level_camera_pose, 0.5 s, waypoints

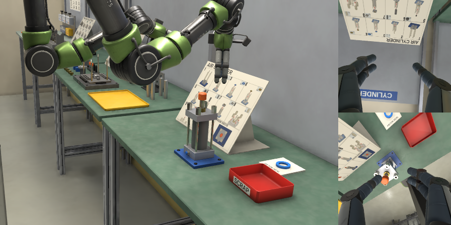R 174 261 1246, 0 100 -1, -9 -1 -100, 55, tips 0 -37 145, 12 35 146, -12 35 146. L 51 197 1540, 83 40 38, -42 0 91, 80, tips 0 49 146, 12 -48 147, -12 -48 147. Base. Camera 569, 1 30 95, 100 -4 0
R543565562500600499491499400055t500500500i500500500m500500500 L513549635583540538458500591080t500500500i500500500m500500500 B500500500

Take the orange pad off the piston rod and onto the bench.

R544565560500600500491500400055 L514549633583540539458500591080 B500511508
